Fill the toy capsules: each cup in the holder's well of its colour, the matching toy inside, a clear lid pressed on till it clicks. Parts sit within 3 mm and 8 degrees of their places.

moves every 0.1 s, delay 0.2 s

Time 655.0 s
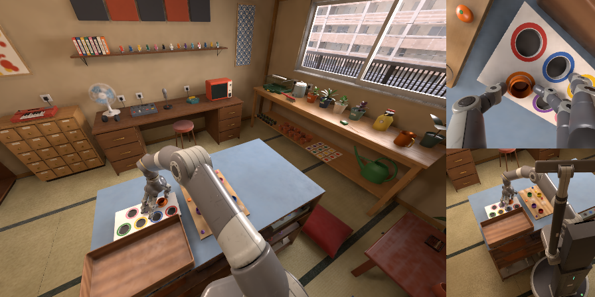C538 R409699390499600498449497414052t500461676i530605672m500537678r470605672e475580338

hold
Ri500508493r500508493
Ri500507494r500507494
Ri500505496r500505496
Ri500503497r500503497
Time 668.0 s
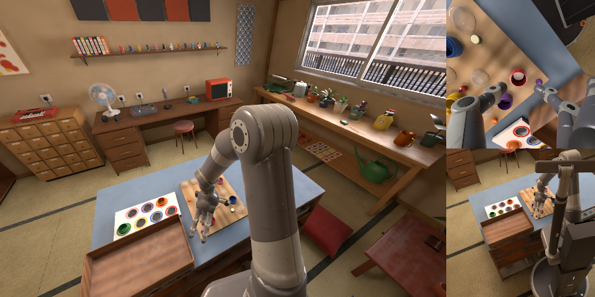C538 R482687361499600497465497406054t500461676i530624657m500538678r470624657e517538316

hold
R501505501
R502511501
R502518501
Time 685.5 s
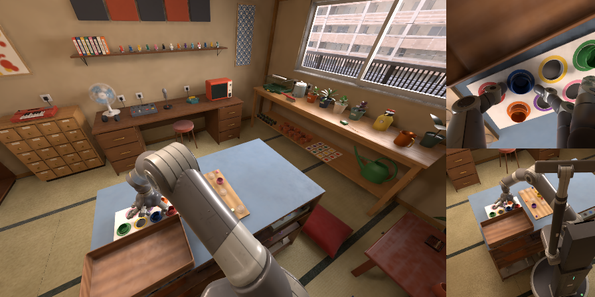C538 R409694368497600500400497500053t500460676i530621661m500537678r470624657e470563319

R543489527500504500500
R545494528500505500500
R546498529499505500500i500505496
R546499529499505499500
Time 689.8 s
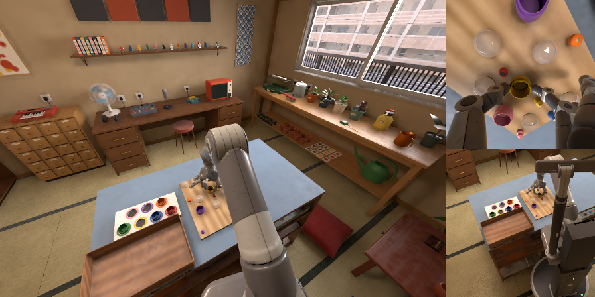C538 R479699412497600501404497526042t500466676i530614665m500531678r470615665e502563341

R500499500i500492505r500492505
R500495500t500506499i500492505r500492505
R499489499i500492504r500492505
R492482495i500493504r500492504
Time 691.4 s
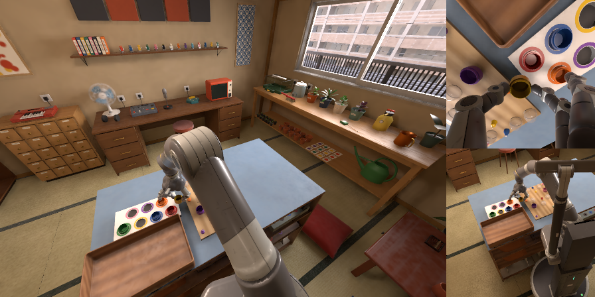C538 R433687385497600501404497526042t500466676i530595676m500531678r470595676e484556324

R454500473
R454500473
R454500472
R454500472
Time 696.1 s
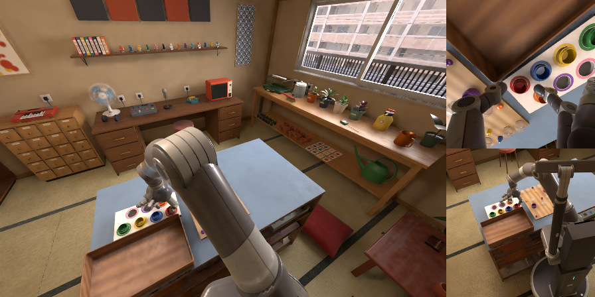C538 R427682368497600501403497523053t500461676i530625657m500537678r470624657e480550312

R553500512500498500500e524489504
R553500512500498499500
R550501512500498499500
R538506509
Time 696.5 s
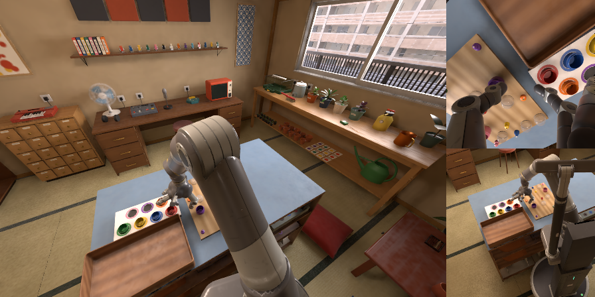C538 R451682373497600501402496520053t500461676i530625657m500537678r470624657e492544314

R525512506
R511513503
R503511501
R500507499
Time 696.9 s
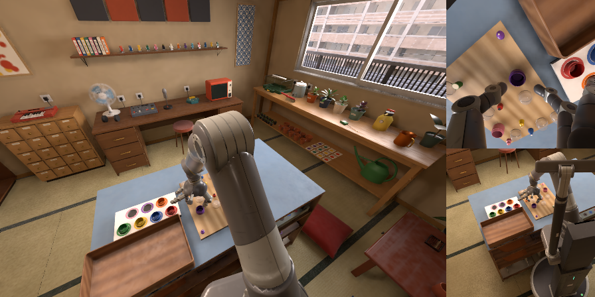C538 R465685377497600501402497518053t500461676i530625657m500537678r470624657e499543317

R500503500
hold
hold
hold
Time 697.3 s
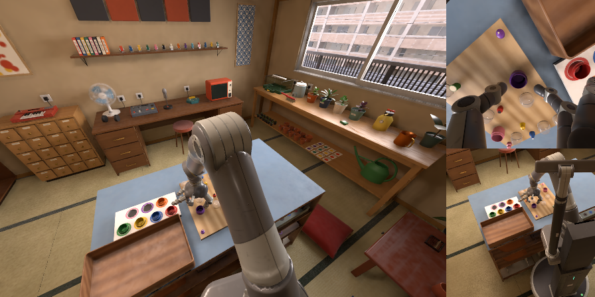C538 R466688377497600501402497518053t500461676i530625657m500537678r470624657e498544319

R501505500
R502511500
R502518500
R502522501
R502519500
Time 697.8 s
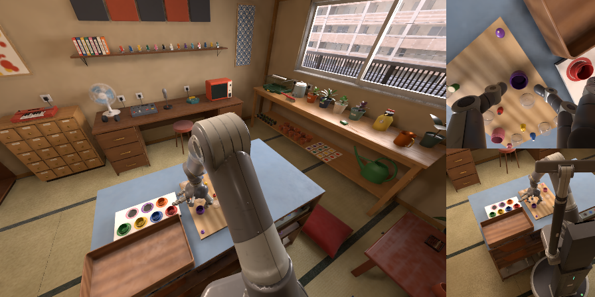C538 R466690377497600501402497518053t500461676i530625657m500537678r470624657e497546320

R501512500
R500505499
R500501500500499500500
hold
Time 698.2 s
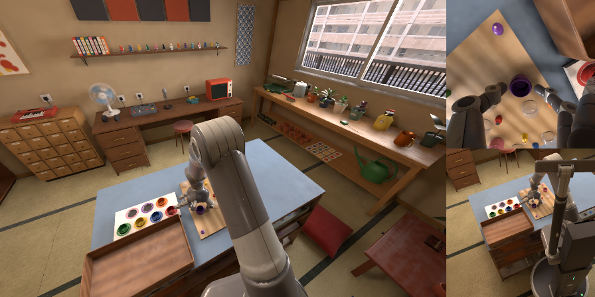C538 R467698377497600501402497519053t500461676i530625657m500537678r470624657e496550324

Rt500504500m500496500
Rt500505500m500495500
Rt500505500m500495500
Rt500505500m500495500
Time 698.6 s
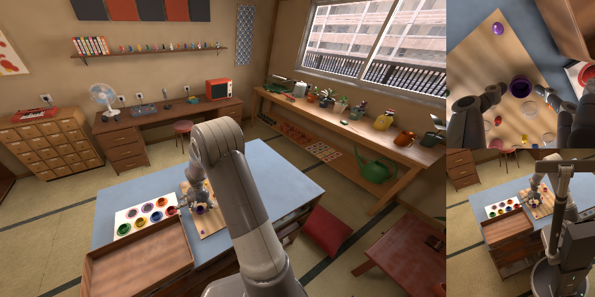C538 R467699377498600501402497518052t500461676i530625657m500537678r470624657e496550325

Rt500505500m500495500
Rt500501500m500498500
Rt500504499i500498502m500494498r500497503
Rt500505498i500493506m500490497r500493506
Rt500506498i500491508r500493506
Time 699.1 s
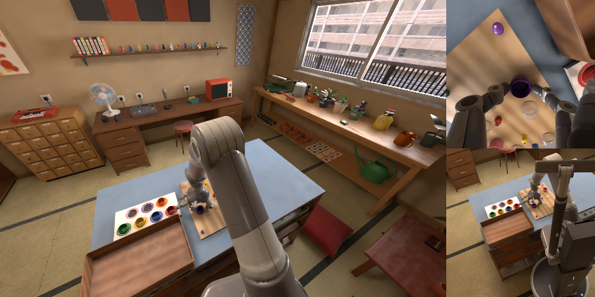C538 R467698377497600501402497518043t500466676i530625657m500532679r470624657e496550325

Rt500507499i500491507m500490498r500492506
Rt500507499i500492506r500492506
Ri500492506r500492506
Ri500492505r500492505
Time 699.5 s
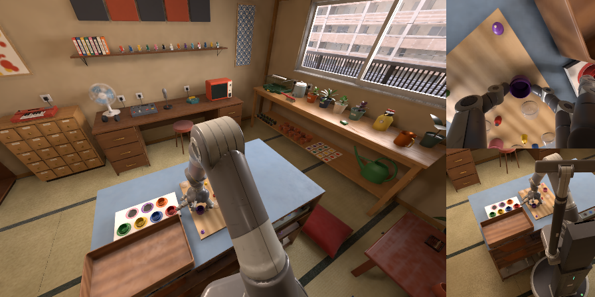C538 R467699377497600501402497518041t500466676i530615665m500531678r470616664e496550325

R500499500i500493504r500492505
R500495500i500497502r500492505
R498490500i500495503r500492505
R492483500i500494503r500493504
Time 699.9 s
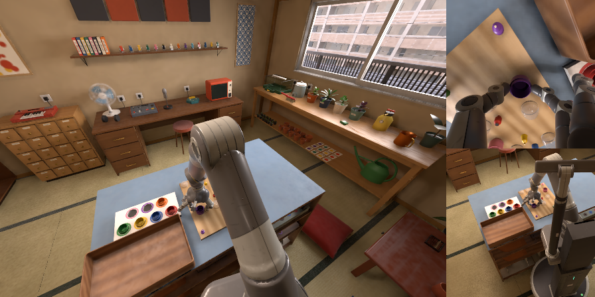C538 R467698377498600501402497518041t500467676i530606671m500531678r470606671e496550324

R483478501i500497502
R468480502i500498501
R456485503i500498501r500498501
R449492503i500499500
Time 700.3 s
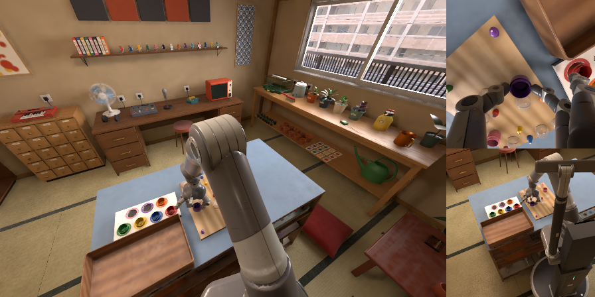C538 R461690377497600501402497518041t500467676i530602674m500531678r470599675e496547321

R447497503i500499500
R447500503i500498501r500499500
R448500503e472519500
R448500503i500497501r500499500
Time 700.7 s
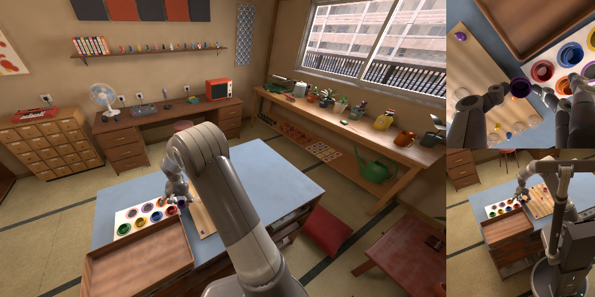C538 R439687379498600500402498518041t500467676i530600674m500531678r470597676e487551320

R447500503r500498501
R447500503
R448500503i500498501
R448500503
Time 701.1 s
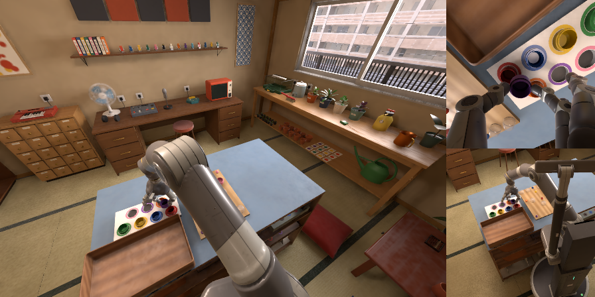C538 R416687380498600500402498518041t500467676i530596676m500531678r470596676e474561320

R452501503
R464507502
R479513502
R491513501
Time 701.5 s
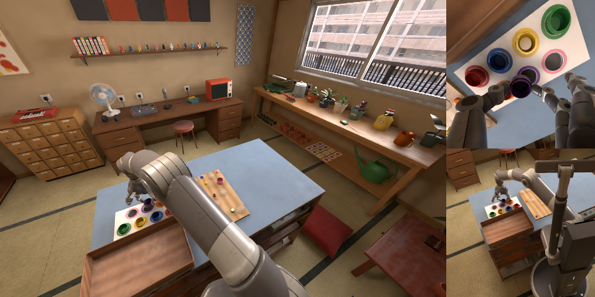C538 R394688381498600500402498518041t500467676i530595676m500531678r470595677e463574322

R498509501
R501505500
R501503500
hold
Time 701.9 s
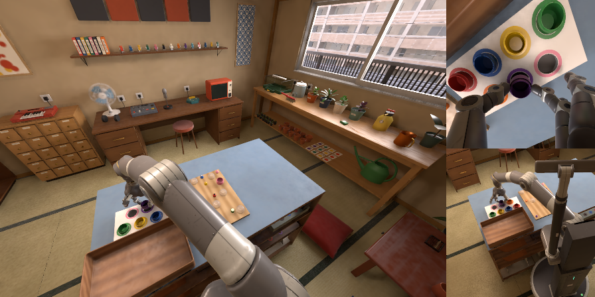C538 R390693381498600500402498518041t500467676i530595677m500531678r470595677e459581323

hold
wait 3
R500502501
R500506501
R501510501
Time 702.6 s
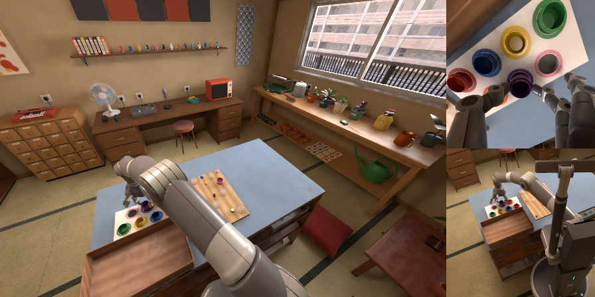C538 R390693381498600501402497518041t500467676i530595677m500531678r470595677e460581323

R501512500
R501511500
R500507500t500505499m500493498
Rt500502500m500497500
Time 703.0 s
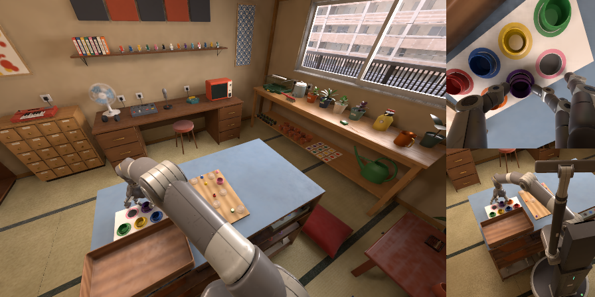C538 R390697382498600501402497518041t500467676i530595677m500531678r470595677e459584324

R500500500t500499500m500501500
Rt500498500m500502500
Rt500496500m500503500
Rt500495500m500504500
Rt500495500i500515492m500504500r500515492
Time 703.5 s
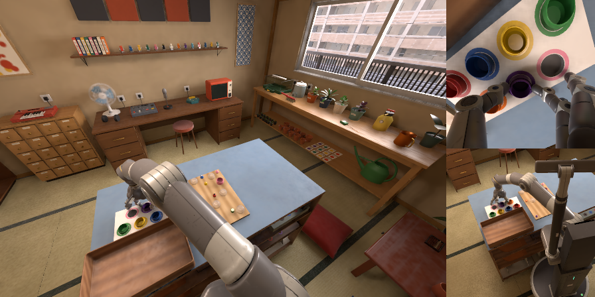C538 R390699382498600501402497518045t500465676i530595677m500533678r470595677e459585324

Rt500497500i500522487r500519490
Ri500522486r500518489
Ri500515489r500513490
Ri500510492r500510492
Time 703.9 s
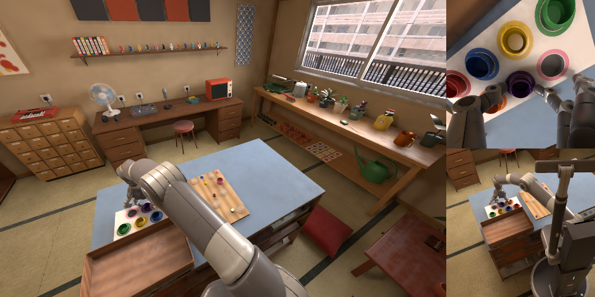C538 R390699382497600501402497518053t500461676i530611668m500537678r470610669e459585324

Rr500510492
Ri500504497
hold
hold
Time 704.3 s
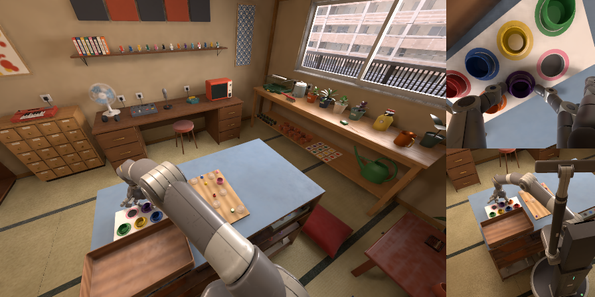C538 R390699382497600501402497518054t500460676i530623658m500538678r470623659e459585324

R500496500
R501490500
R506482502
R513476506
R526477512
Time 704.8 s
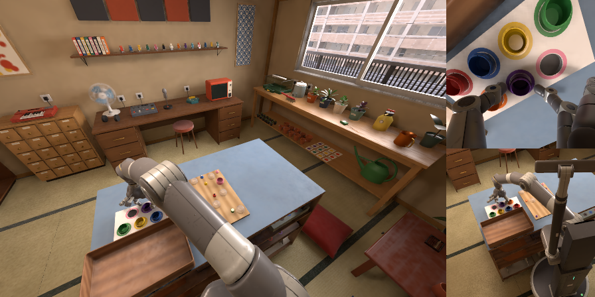C538 R391696382497600501402497518054t500460676i530625657m500538678r470625657e459583324

R537481517500498500500
R544487521499497500500
R546493521499497500500
R547498522500497499500e521487508
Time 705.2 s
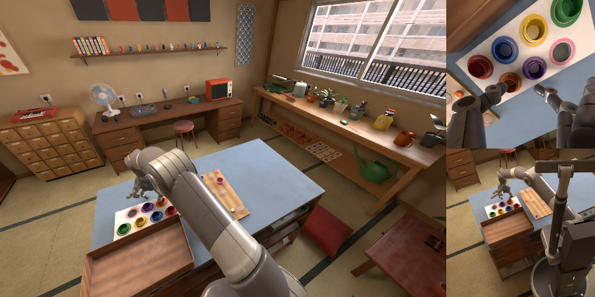C538 R403687388497600501401497516054t500460676i530625657m500538678r470625657e466574325

R547499522500496499500e520489508
R548500522500496500500
R548500522500497500500
R548500522499497499500
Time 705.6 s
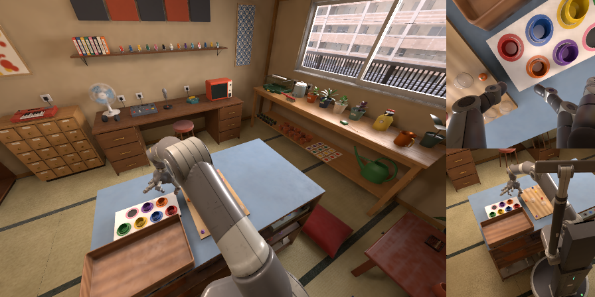C538 R424686397497600501401497510054t500460676i530625657m500538678r470625657e477567329

R546500522500496499500
R547501522500496500500
R548500522500497500500
R547499522500497500500
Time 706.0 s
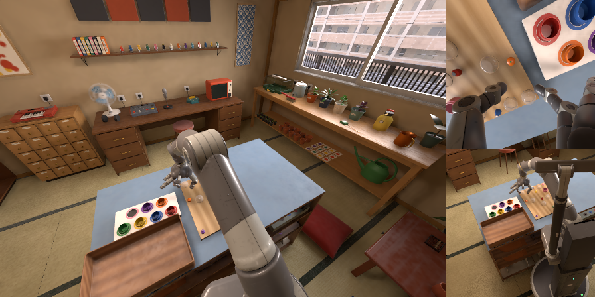C538 R445686407497600500400497504054t500460676i530625657m500538678r470625657e487564334

R546499522500497500500
R547500522500497499500
R547500522500497499500
R546500521500496500500
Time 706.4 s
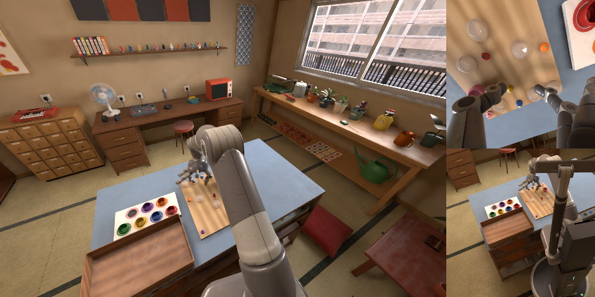C538 R465686417497600500400497499054t500460676i530625657m500538678r470625657e498563340

R545500520500496500500e519505510
R538501517
R529502514500498500500
R518504509
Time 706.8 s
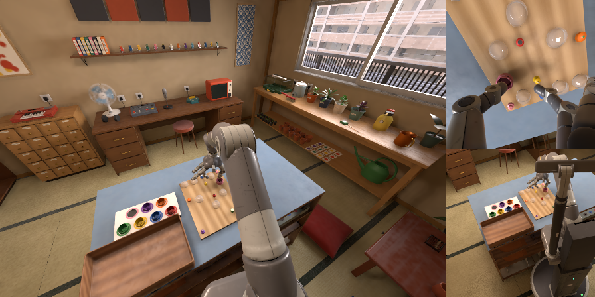C538 R485686426497600500400497494054t500460676i530625657m500538678r470625657e507564344

R510504505
R504504501
hold
R500501500
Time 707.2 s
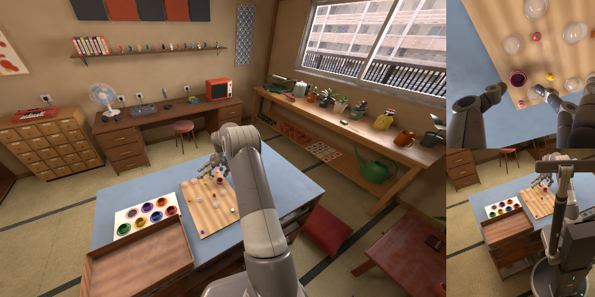C538 R492687430497600499400497492054t500460676i530625657m500538678r470625657e512567347

hold
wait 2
R500505500
R501511500
R502518500
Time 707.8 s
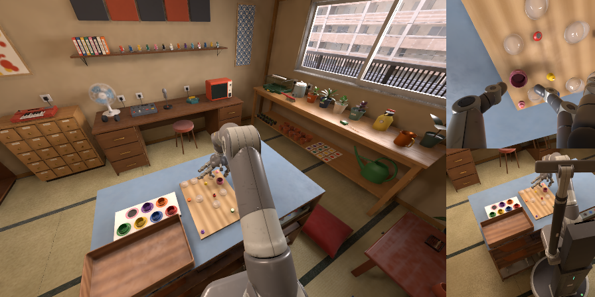C538 R492688430497600500400497492054t500460676i530625657m500538678r470625657e512567347

R503522500
R502519500
R500512500
R500505500
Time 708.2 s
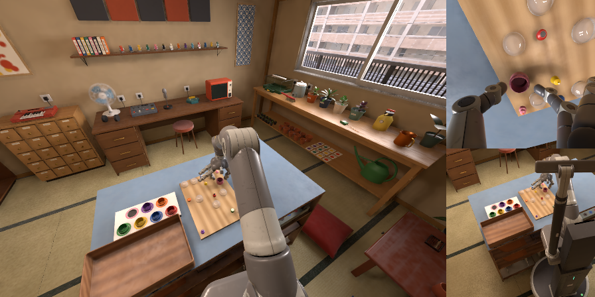C538 R493695430497600499400497492054t500460676i530625657m500538678r470625657e512571350

hold
hold
Rt500505500m500495500
Rt500506500m500494500
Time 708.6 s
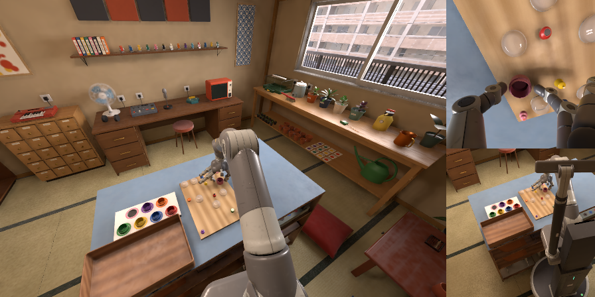C538 R493698430497600500400497492054t500460676i530625657m500538678r470625657e512572351

hold
Rt500506500m500494500
Rt500501500m500498500
Rt500503499i500499501m500495499
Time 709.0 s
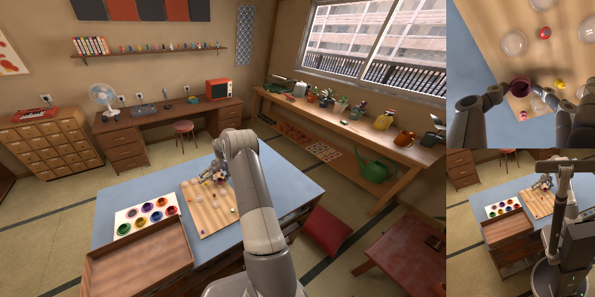C538 R493698430497600500400497492044t500466676i530625657m500533679r470625657e512572351

Rt500506498i500496504m500490497r500496504
Ri500492507r500492507
Rt500507498i500491507m500489497r500491507
Ri500492506r500490508
Ri500492506r500492506
Ri500492505r500492505
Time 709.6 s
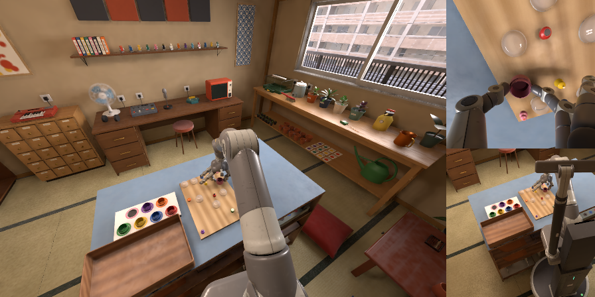C538 R493698430497600500400497492041t500466676i530618663m500531678r470617663e512572351

Ri500492505r500496503
R500499500i500493504r500498501
R500495500i500493504r500496502
R499490499i500493504r500499501
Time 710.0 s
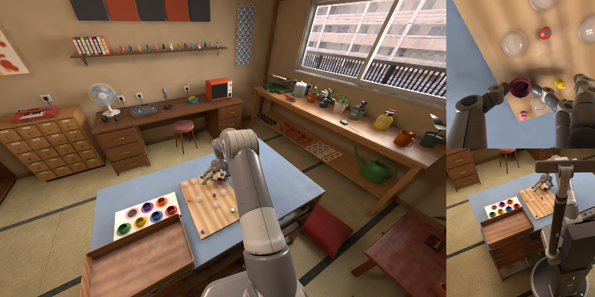C538 R493698430497600500400497492041t500467676i530607670m500531678r470608670e512572351

R493483496
R484478492
R471479487
R461484482
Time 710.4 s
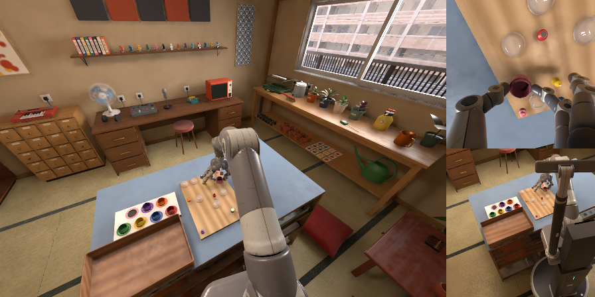C538 R492694429497600500400497492041t500467676i530600674m500531678r470604673e512570349

R455492479500501499500
R453496478
R452500477
R452500478499501500500
